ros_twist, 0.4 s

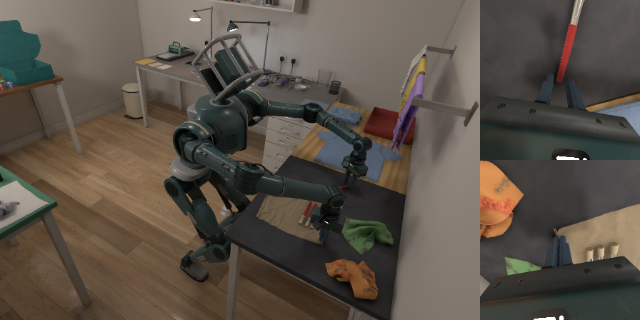R 599 -157 782, 4 3 -100, -100 0 -4, 2. L 607 231 792, 0 -1 -100, -82 57 -1, 26. Base. Camera 635 -940 1592, -38 73 -57, 86 50 6

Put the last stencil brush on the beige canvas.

right_twist: {linear: {x: 0.000, y: 0.000, z: 0.000}, angular: {x: 0.00, y: 0.00, z: 0.00}}
right_gripper: {position: 0.000}
left_twist: {linear: {x: 0.000, y: -0.001, z: -0.014}, angular: {x: 0.02, y: -0.01, z: 0.00}}
left_gripper: {position: 0.026}
cmd_vel: {linear: {x: 0.000, y: 0.000}, angular: {z: 0.000}}
